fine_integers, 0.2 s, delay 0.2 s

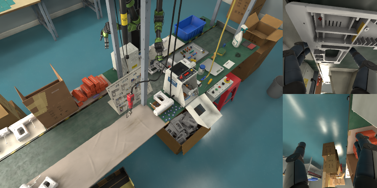R -5 -461 994, -4 -31 -95, 99 -14 0, 126, tips 0 -75 146, 12 74 147, -12 74 147. L 435 -125 768, -2 -39 -92, 100 -1 -2, 100, tips 0 60 145, 12 -55 145, -12 -60 146. Base. Camera 1433 -1156 2251, -45 37 -81, 64 77 0
-457,-46092,99396,21961,19148,-3430,12610,0,-7490,14557,1152,7366,14673,-1152,7366,14673,43529,-12497,76808,20120,20107,-4315,10033,0,6003,14510,1152,-5498,14526,-1151,-5981,14617,0,0,0

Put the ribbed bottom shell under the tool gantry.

-457,-46107,99388,21957,19145,-3438,12610,0,-7483,14560,1152,7360,14675,-1151,7360,14675,43308,-12340,76206,20035,20089,-4123,10645,0,6107,14500,1151,-6542,14707,-1151,-5963,14609,0,10,-1
